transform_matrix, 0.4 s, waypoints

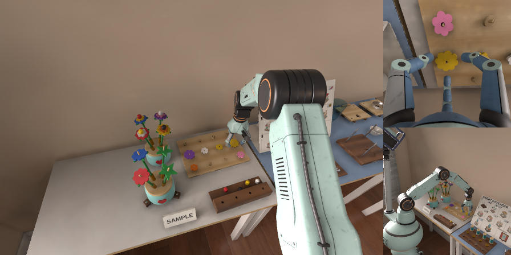R 548 -178 844, 0 0 -100, 54 84 0, 62, tips 0 -38 146, 34 20 146, -34 20 147. Base. Head -16 46. Camera 49 188 1533, 67 -19 -72, -28 -96 0
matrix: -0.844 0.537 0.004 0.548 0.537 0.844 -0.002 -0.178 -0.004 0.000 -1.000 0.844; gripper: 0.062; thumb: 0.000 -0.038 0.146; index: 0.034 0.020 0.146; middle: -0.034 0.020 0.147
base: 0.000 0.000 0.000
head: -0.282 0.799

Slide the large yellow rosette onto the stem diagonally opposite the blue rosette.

matrix: -0.840 0.542 0.004 0.549 0.542 0.840 -0.002 -0.178 -0.005 0.000 -1.000 0.834; gripper: 0.042; thumb: 0.000 -0.027 0.146; index: 0.024 0.013 0.145; middle: -0.023 0.013 0.146
head: -0.282 0.797
